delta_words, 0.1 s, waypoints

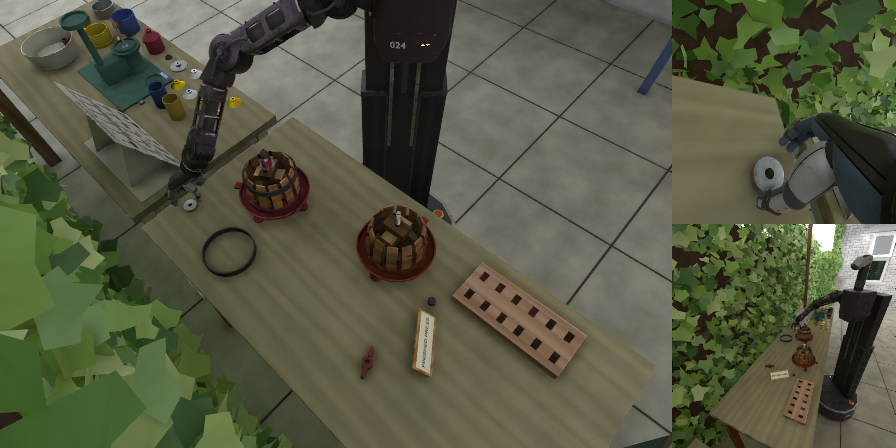R -517 1047 792, 1 99 -10, -100 0 -9, 57, tips 13 5 105, 20 74 105, 6 75 105, -8 34 55, -17 32 50. Base. Camera 1082, -5 83 55, 100 7 0

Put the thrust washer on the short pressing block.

R down 6 tipaway 0 open 1t500500500i500501500m500499500l500500500 B500500500
